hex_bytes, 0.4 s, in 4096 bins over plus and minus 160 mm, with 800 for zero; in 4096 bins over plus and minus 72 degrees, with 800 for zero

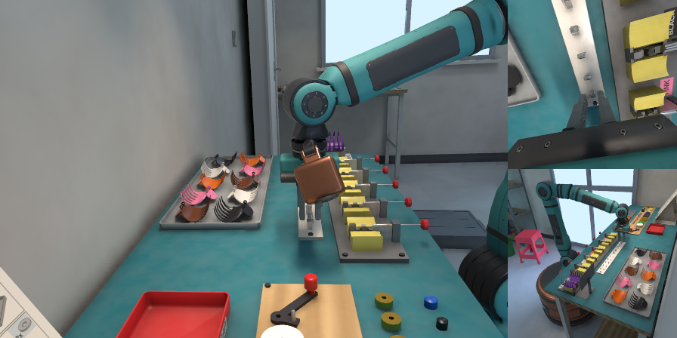R 96 322 730, 0 100 0, 99 0 -10, 20. Camera 365, -2 29 96, 100 5 0

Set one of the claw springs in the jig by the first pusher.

7FB80880C80880C800E93
